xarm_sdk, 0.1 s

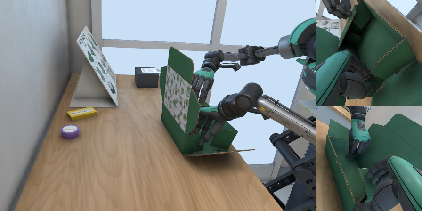R 511 -11 90, 19 41 -89, 35 82 45, 52, tips 15 4 124, 21 74 125, 4 70 125, -12 70 122, -27 73 109. L 534 203 43, 34 9 -93, -27 96 0, 0, tips 15 -39 124, 20 -52 126, 4 -51 125, -12 -49 120, -28 -48 109. Base. Camera 688 890 454, -2 -91 -41, -100 -2 8
right.set_servo_cartesian([511.1, -10.7, 90.4, 153.4, 0.7, 156.4])
right.set_gripper_position(463)
right.move_thumb(14.9, 4.5, 124.2)
right.move_index(20.6, 73.9, 125.3)
right.move_middle(3.6, 69.6, 124.5)
right.move_ring(-12.3, 70.0, 121.6)
right.move_little(-27.3, 72.6, 109.1)
left.set_servo_cartesian([533.7, 202.9, 43.1, -180.0, 20.8, -164.4])
left.set_gripper_position(0)
left.move_thumb(15.1, -38.9, 123.8)
left.move_index(19.6, -52.3, 126.0)
left.move_middle(4.0, -50.6, 125.5)
left.move_ring(-11.9, -48.7, 120.4)
left.move_little(-27.5, -47.7, 108.8)
base.move(0.0, 0.0, 0.0)

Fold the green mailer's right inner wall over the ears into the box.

right.set_servo_cartesian([511.8, -11.5, 85.7, 154.4, 0.5, 156.5])
right.set_gripper_position(295)
right.move_thumb(15.9, 25.5, 123.2)
right.move_index(20.6, 65.9, 124.3)
right.move_middle(4.6, 66.6, 124.5)
right.move_ring(-12.3, 69.9, 121.6)
right.move_little(-27.2, 72.4, 109.1)
left.set_servo_cartesian([533.8, 202.9, 39.8, -180.0, 20.8, -164.4])
left.move_thumb(16.8, -56.8, 116.9)
left.move_index(20.3, -39.0, 120.3)
left.move_middle(4.5, -46.8, 123.6)
left.move_ring(-11.6, -47.6, 119.5)
base.move(-0.2, -0.3, 0.0)
